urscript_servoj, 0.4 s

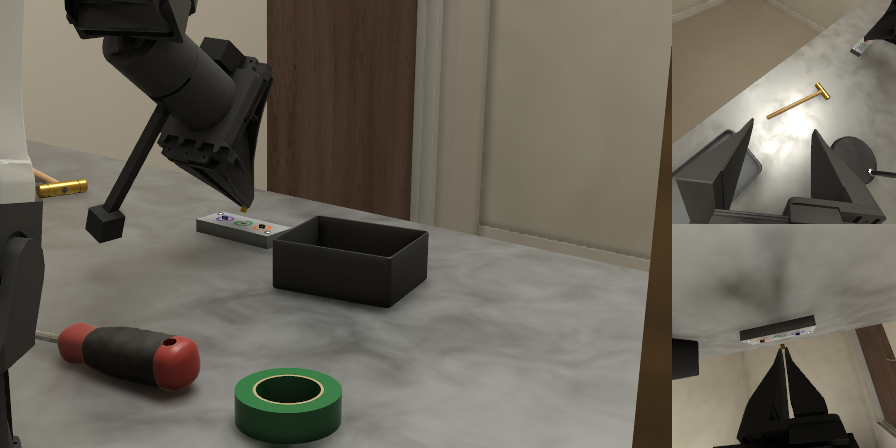R joints 36 13 123 -5 111 19, 448 -81 37, 78 11 -62, -13 99 2, 4. L joints -33 -10 137 34 43 106, 369 315 118, 58 -50 -65, -72 -68 -12, 75. Camera -179 -813 291, 69 67 -28, 70 -71 2
servoj([0.6237, 0.2287, 2.1533, -0.0890, 1.9438, 0.3351]) # right
rq_move(240) # right
servoj([-0.5680, -0.1740, 2.3920, 0.5974, 0.7509, 1.8518]) # left
rq_move(0) # left

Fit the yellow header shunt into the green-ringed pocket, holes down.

servoj([0.6237, 0.2570, 2.1533, -0.0923, 1.9441, 0.3369]) # right
rq_move(243) # right
